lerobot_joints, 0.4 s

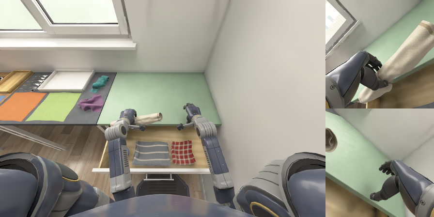R joints -30 -10 21 113 -2 -47 6, 474 -152 908, 34 3 -94, 94 10 34, 80, tips 15 0 124, 21 94 126, 3 95 125, -13 95 122, -27 94 107. L joints 61 -21 -50 115 0 -49 -20, 454 181 896, 28 0 -96, -96 0 -28, 38, tips 16 -12 125, 21 -66 127, 3 -63 127, -12 -57 121, -27 -55 109. Torso joints 645. Base. Head 0 54. Camera 105 0 1497, 58 0 -81, 0 -100 0
{"right_j1.pos": -30.3, "right_j2.pos": -9.7, "right_j3.pos": 20.8, "right_j4.pos": 113.1, "right_j5.pos": -1.9, "right_j6.pos": -47.4, "right_j7.pos": 6.1, "right_grip.pos": 83, "right_thumb_x.pos": 14.7, "right_thumb_y.pos": -0.4, "right_thumb_z.pos": 124.4, "right_index_x.pos": 20.8, "right_index_y.pos": 94.2, "right_index_z.pos": 125.7, "right_middle_x.pos": 3.5, "right_middle_y.pos": 94.5, "right_middle_z.pos": 125.2, "right_ring_x.pos": -13.0, "right_ring_y.pos": 95.0, "right_ring_z.pos": 121.7, "right_little_x.pos": -27.0, "right_little_y.pos": 94.1, "right_little_z.pos": 107.3, "left_j1.pos": 60.7, "left_j2.pos": -21.4, "left_j3.pos": -50.2, "left_j4.pos": 114.9, "left_j5.pos": -0.2, "left_j6.pos": -49.4, "left_j7.pos": -20.1, "left_grip.pos": 39, "left_thumb_x.pos": 16.2, "left_thumb_y.pos": -11.6, "left_thumb_z.pos": 125.3, "left_index_x.pos": 20.8, "left_index_y.pos": -66.0, "left_index_z.pos": 127.0, "left_middle_x.pos": 3.4, "left_middle_y.pos": -62.7, "left_middle_z.pos": 127.3, "left_ring_x.pos": -12.4, "left_ring_y.pos": -57.4, "left_ring_z.pos": 121.2, "left_little_x.pos": -27.4, "left_little_y.pos": -54.8, "left_little_z.pos": 109.3, "t1.pos": 645.4, "forward.pos": 0.0, "left.pos": 0.0, "turn_left.pos": 0.0, "pan.pos": 0.0, "tilt.pos": 54.3}

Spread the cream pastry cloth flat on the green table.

{"right_j1.pos": -30.3, "right_j2.pos": -9.7, "right_j3.pos": 20.8, "right_j4.pos": 113.1, "right_j5.pos": -2.0, "right_j6.pos": -47.3, "right_j7.pos": 6.1, "right_grip.pos": 83, "right_thumb_x.pos": 14.8, "right_thumb_y.pos": -0.1, "right_thumb_z.pos": 124.4, "right_index_x.pos": 20.9, "right_index_y.pos": 94.1, "right_index_z.pos": 125.6, "right_middle_x.pos": 3.5, "right_middle_y.pos": 94.8, "right_middle_z.pos": 125.2, "right_ring_x.pos": -13.0, "right_ring_y.pos": 95.3, "right_ring_z.pos": 121.6, "right_little_x.pos": -27.2, "right_little_y.pos": 96.2, "right_little_z.pos": 107.1, "left_j1.pos": 60.7, "left_j2.pos": -21.4, "left_j3.pos": -50.2, "left_j4.pos": 115.0, "left_j5.pos": -0.3, "left_j6.pos": -49.6, "left_j7.pos": -20.1, "left_grip.pos": 23, "left_thumb_x.pos": 15.9, "left_thumb_y.pos": -35.0, "left_thumb_z.pos": 121.8, "left_index_x.pos": 20.6, "left_index_y.pos": -52.0, "left_index_z.pos": 123.6, "left_middle_x.pos": 4.1, "left_middle_y.pos": -53.5, "left_middle_z.pos": 124.1, "left_ring_x.pos": -12.4, "left_ring_y.pos": -57.2, "left_ring_z.pos": 121.3, "left_little_x.pos": -27.3, "left_little_y.pos": -54.2, "left_little_z.pos": 109.3, "t1.pos": 645.5, "forward.pos": -0.1, "left.pos": 0.0, "turn_left.pos": 0.0, "pan.pos": 0.0, "tilt.pos": 54.3}
